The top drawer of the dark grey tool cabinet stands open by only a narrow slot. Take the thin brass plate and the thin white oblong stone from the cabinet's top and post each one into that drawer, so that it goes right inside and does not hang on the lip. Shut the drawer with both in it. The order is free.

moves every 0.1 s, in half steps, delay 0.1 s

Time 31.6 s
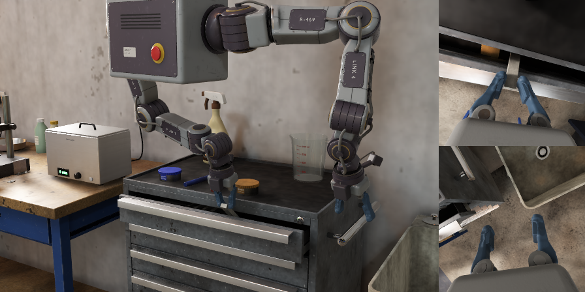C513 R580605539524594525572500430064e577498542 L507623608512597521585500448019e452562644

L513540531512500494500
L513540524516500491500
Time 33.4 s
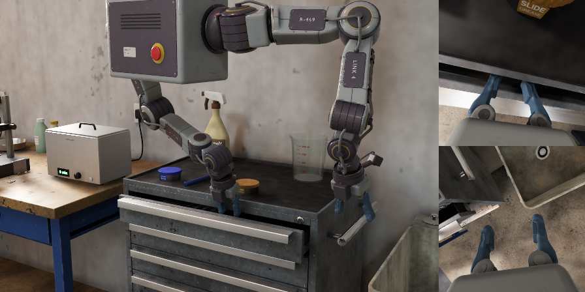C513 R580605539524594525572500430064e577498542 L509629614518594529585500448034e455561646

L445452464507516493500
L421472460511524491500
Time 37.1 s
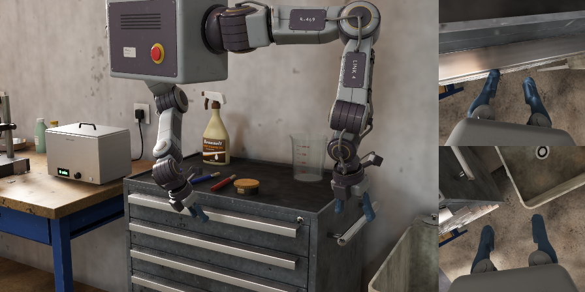C513 R580605539524594525572500430064e577498542 L488633615548582531556499417044e465555656

L482432470
L487408476500500500500
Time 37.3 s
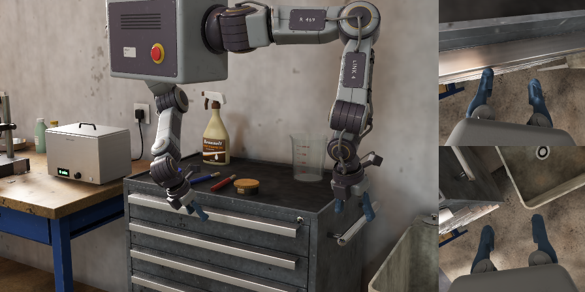C513 R580605540524594525572500430064e577498542 L486630613548582532555500417064e466555656

L490396483
L494404488
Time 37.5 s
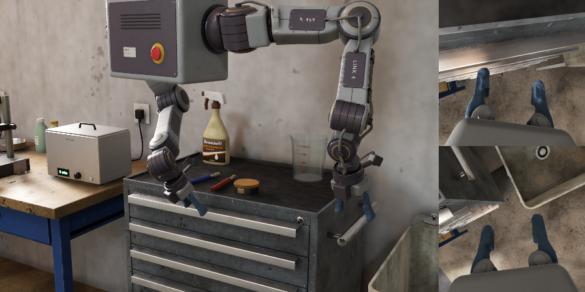C513 R580605539524594525572500430064e577498542 L485624611548582531555500416072e467554657

L496426492
L498454496
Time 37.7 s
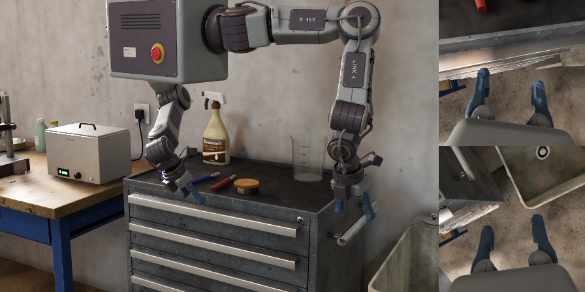C513 R580605539524594525572500430064e577498542 L484616610548582531555500416072e467553659

hold
hold
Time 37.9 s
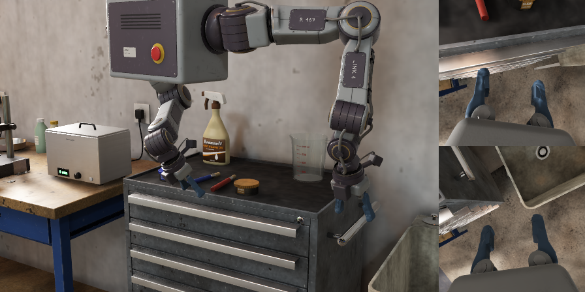C513 R580605539524594525572500430064e577498542 L484611609548582531555500416072e468552660

hold
hold
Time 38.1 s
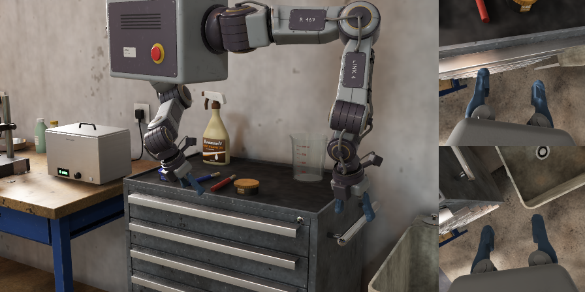C513 R580605539524594525572500430064e577498542 L484610609548582531555500417072e468552660

hold
hold
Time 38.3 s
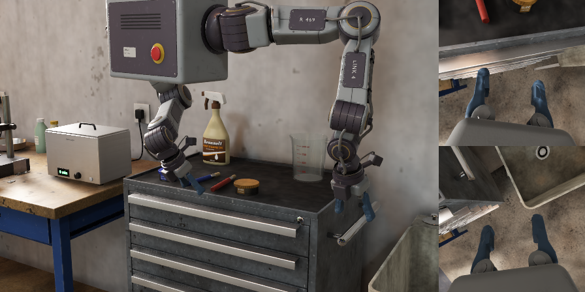C513 R580605539524594525572500430064e577498542 L484610609548582532555500417072e468552660

hold
hold
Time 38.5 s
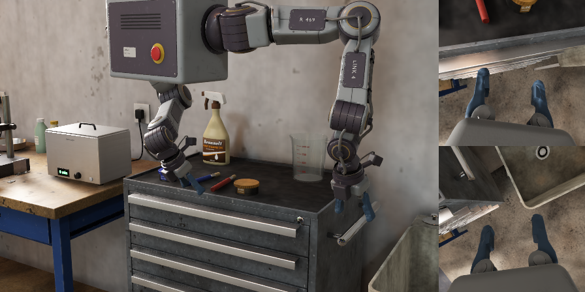C513 R580605539524594525572500430064e577498542 L484610609548582532555500417072e468552660

hold
hold
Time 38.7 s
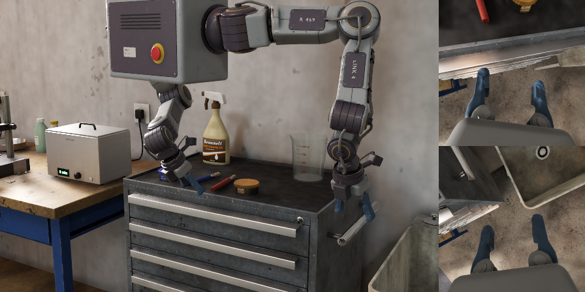C513 R580605539524594525572500430064e577498542 L484610609548582532555500417072e468552660

hold
hold
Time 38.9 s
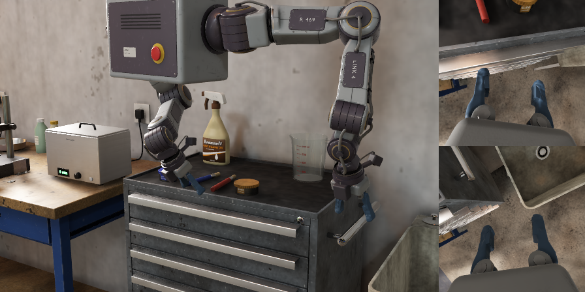C513 R580605539524594525572500430064e577498542 L484610609548582532555500417072e468552660

done
